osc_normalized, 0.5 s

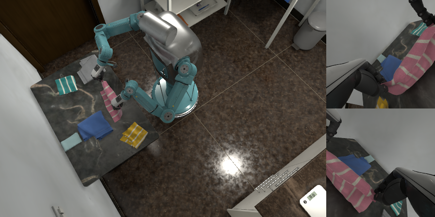R 555 -114 962, 5 1 -100, 100 6 5, 0, tips 14 37 125, 20 50 125, 4 44 125. L 554 119 944, 5 0 -100, -99 14 -5, 0, tips 15 -36 125, 21 -50 126, 4 -51 125. Base. Camera 637 798 2409, -19 -31 -93, -81 58 -3

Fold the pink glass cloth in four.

[-0.192, 0.002, -0.191, 0.000, 0.000, 0.000, 1.00, 0.000, 0.000, 0.000, 0.000, 0.000, 0.000, 0.000, 0.000, 0.000, -0.188, 0.001, -0.191, 0.000, 0.000, 0.000, 1.00, 0.000, 0.000, 0.000, 0.000, 0.000, 0.000, 0.000, 0.000, 0.000, 0.000, 0.000, 0.000]
